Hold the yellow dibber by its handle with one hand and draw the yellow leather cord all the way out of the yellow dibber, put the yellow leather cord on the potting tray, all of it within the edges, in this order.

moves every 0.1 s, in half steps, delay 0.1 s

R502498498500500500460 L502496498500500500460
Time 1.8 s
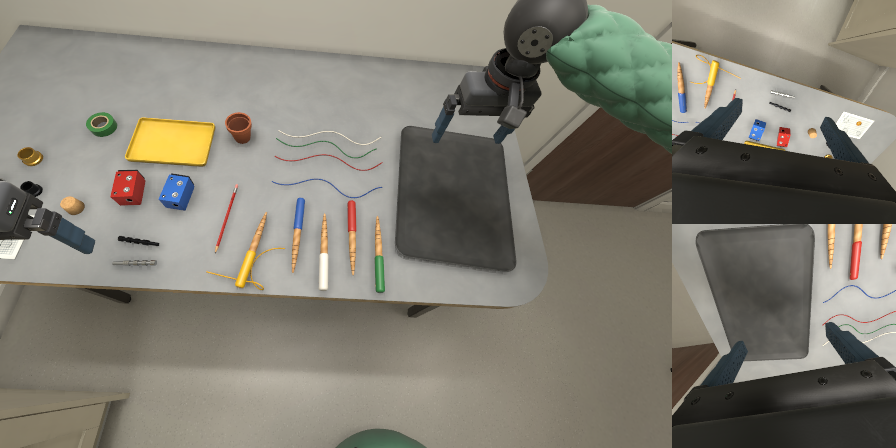C565 R570615349500600500400500495110e673578277 L410607287500600500400500495110e385546162

R491502489502496500460 L510502499498502500460
R470510477502490502460 L522512504496502502460
R447518463504484502460 L535524510492504501460
R431526451506480505460 L547534515490506501460
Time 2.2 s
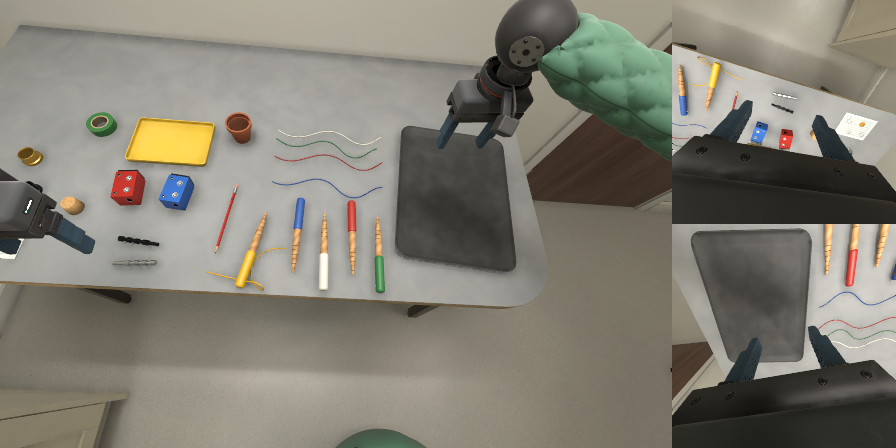C565 R565617346499600501400500490055e672579278 L413609288500600498400499497074e386544164

R421530444508476505500e460518516 L552538519488506501472
R417532442508474505500e456516516 L554538519488506501500
R417530442506474505500e450520517 L553536517488506501500
R417530442506476505500e448524517 L553536515488508501500
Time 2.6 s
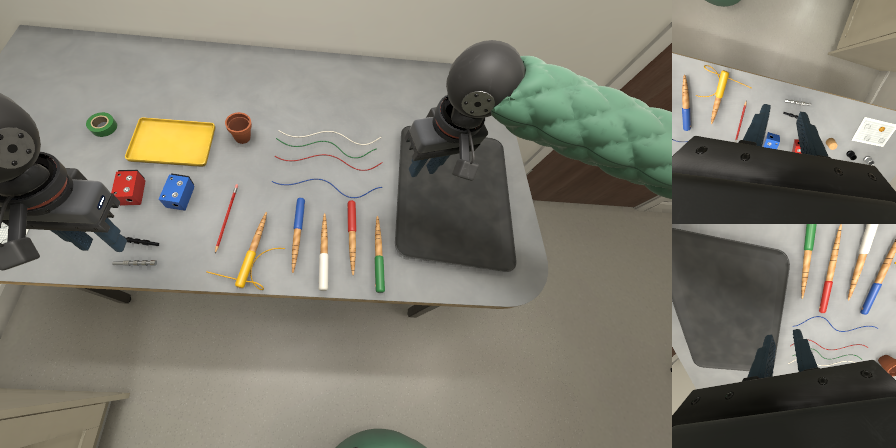C565 R547625335496600506404498472026e666581280 L424619292498599488400499501038e392538176

R416530439508474505500 L555538517488508501500
R419530442506474505500 L555538517488506501500
R417530442506474505500 L555538517488506501500
R419530444508476505500e438522514 L553536517490506501500
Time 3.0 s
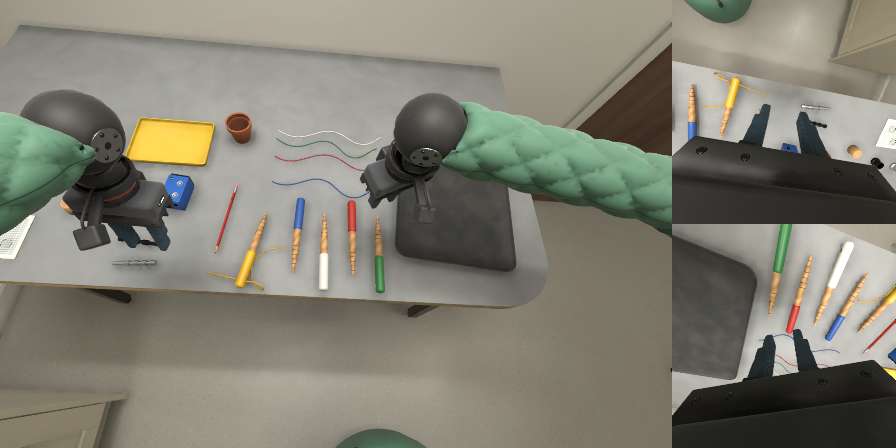C565 R529632322492599509411497454026e656585283 L435628297497598478400498507038e399534191

R416530439508476505500e439520512 L552536519490506501500
R418530440506474505500e433524511 L553538517488506501500
R417532442506474505500e435526510 L553538517488506501500
R415532441506474505500 L554538519488508501500
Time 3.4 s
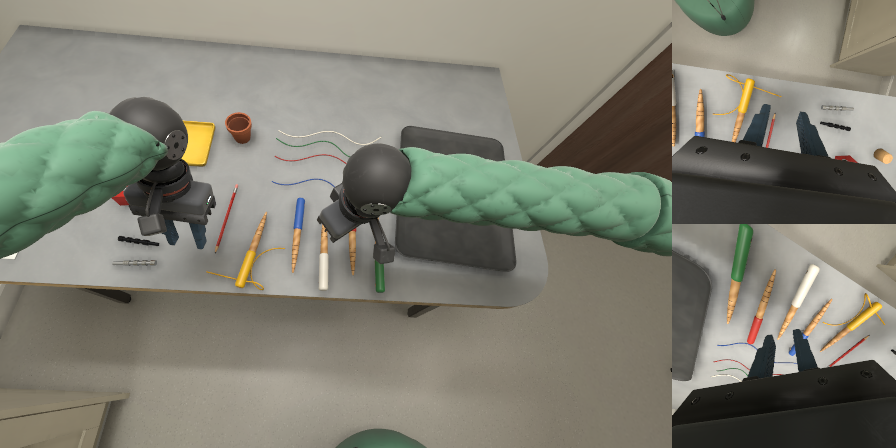C565 R510640310487598512422497438026e644589285 L446637301494595470401498512038e407533206

R418530440506474505500 L552538519488508501500e536534582
R418530440508476505500 L553538517488506501500e524554579
R417530442508476505500 L553538517488506501500e530548577
R417528442508474505500 L553536517488506501500
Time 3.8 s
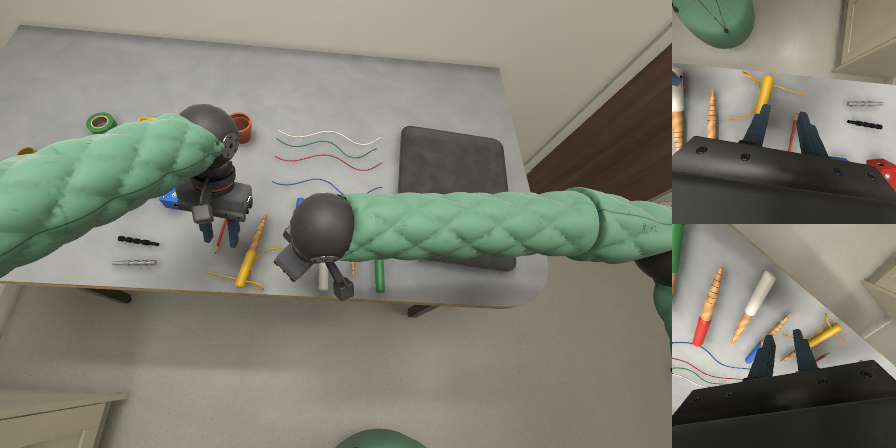C565 R491647297482597514435499424026e629593287 L458646306492592461402499518038e414538221

R431524449506478505500 L547530515490506501500
R448518459504484504500 L537522512492504499500
R470508477502490504500 L521510506496502500500
R487502487502496502500 L510502501
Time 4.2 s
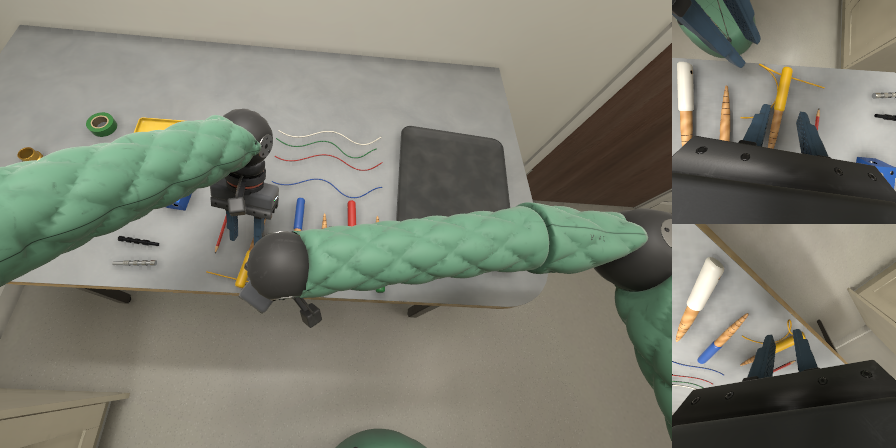C565 R477653288477596514447500415026e616597286 L466653309490588454402500521038e422542233

hold
hold
hold
hold
hold
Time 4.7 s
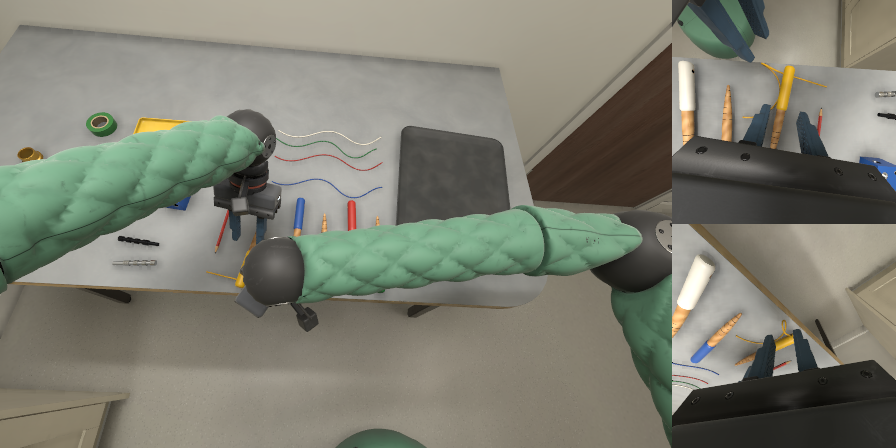C565 R476653287476596515448500415026e615597286 L467653309490588454402500521038e423543234

R504494498 L502494496
hold
hold
hold
R498506500 L501504494
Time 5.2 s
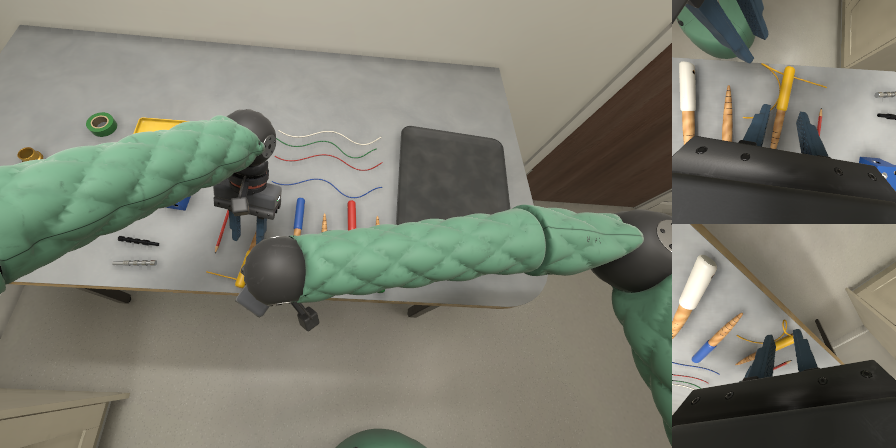C565 R476653287476596515448500415026e615597286 L467653309490588454402500521038e423543234

R496518502 L499514488
R494528503e486524501 L498526482
R491534505e482524498 L496532480
R490538503e480528498 L496536478e501524512
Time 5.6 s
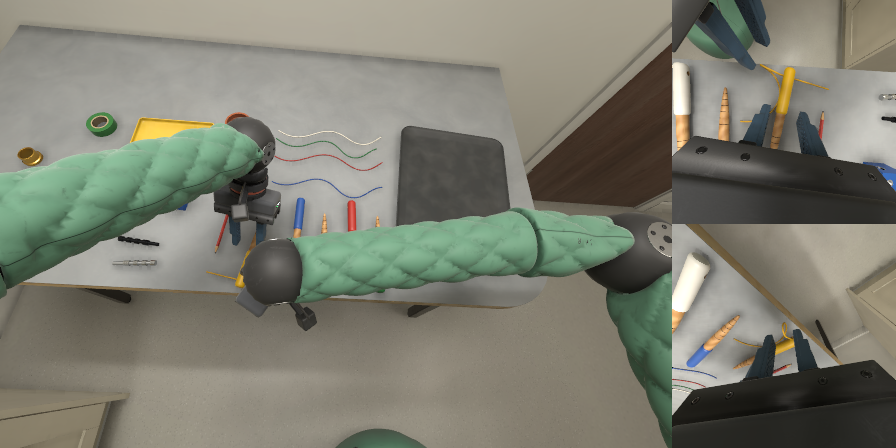C565 R475657288477596515448500415026e614600286 L466657307490588454402500521038e422544234

R488540503e480534498 L496536478e497530512
R492526503 L500522484
R496520502 L499516486
R498508500 L501506492
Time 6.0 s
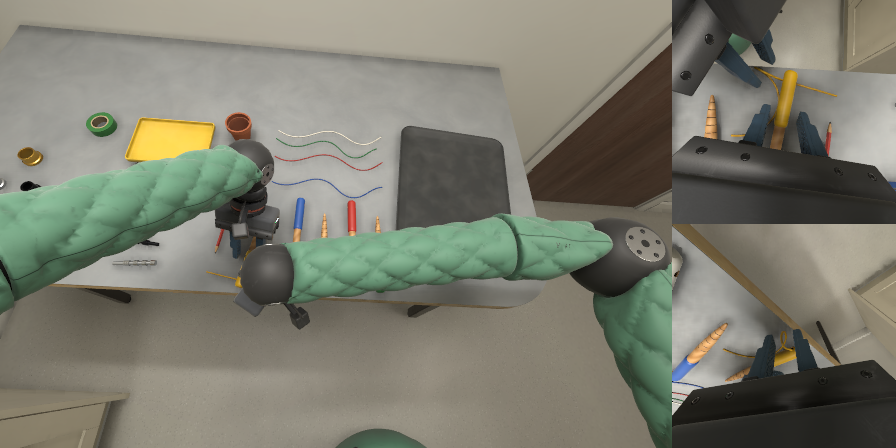C565 R473665289477596514448500415026e611604286 L465665303490588454402500521038e420547234

L500500496
L502496498500502500500
hold
hold
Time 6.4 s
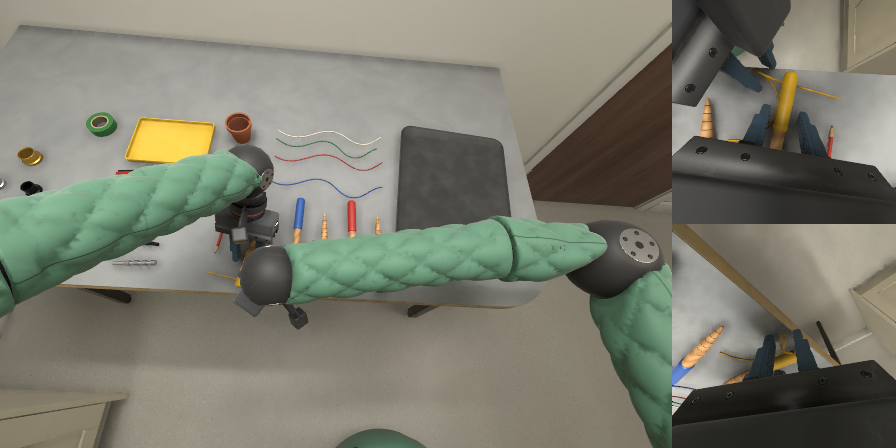C565 R472667289476596515448500415026e611605286 L465666302490588454402500522038e420547233

R502496498500500500474 L500498498500500500462
hold
L502496498
hold
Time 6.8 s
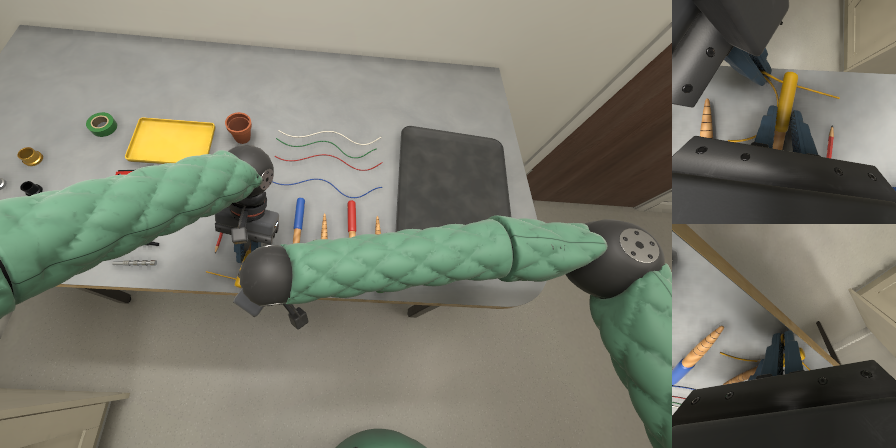C565 R472667289477596515448500415001e611605286 L465666302490588454403500522019e420547233

hold
hold
R500486498 L498484498
R498474500 L496470500
R496462500 L496458500
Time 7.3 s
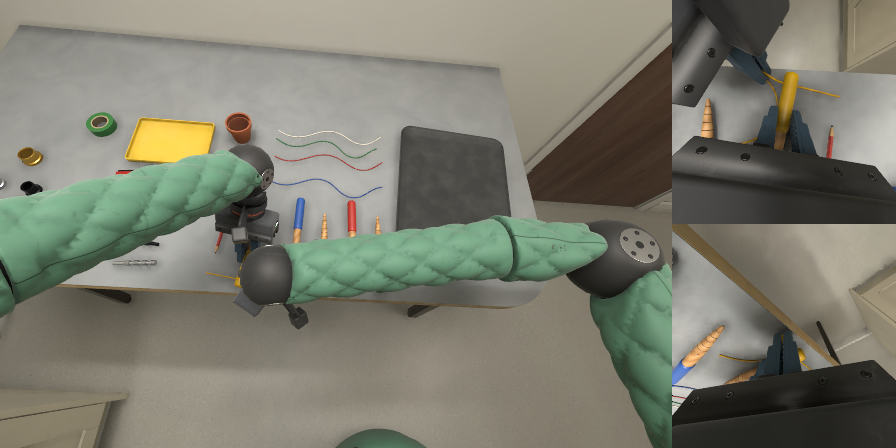C565 R472666289477596514448500415001e611604286 L465665302490588454403500522019e420547233

R500458498 L496454500
R513462495 L496460500
R527468493e520488502 L498468500
R547474493e540488504 L500478498
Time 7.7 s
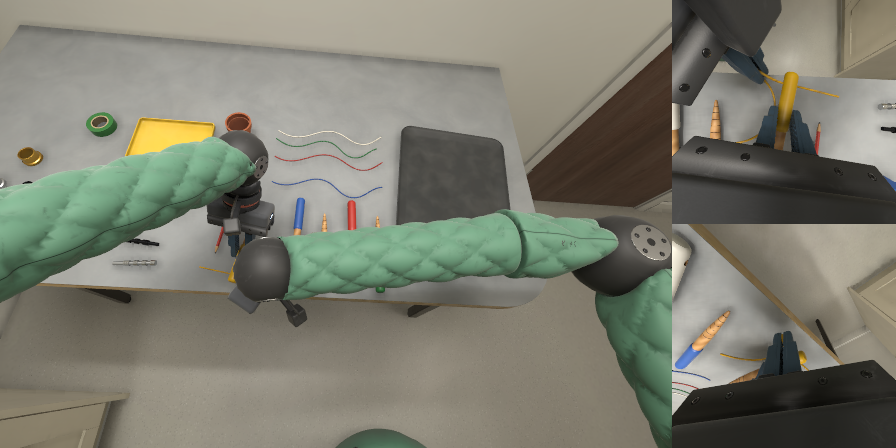C565 R472658289477596515448500415001e611601286 L464657303490588454403500522019e419543230

R563476490 L500488498
R575470491 L500492498
R577464492
R577460496
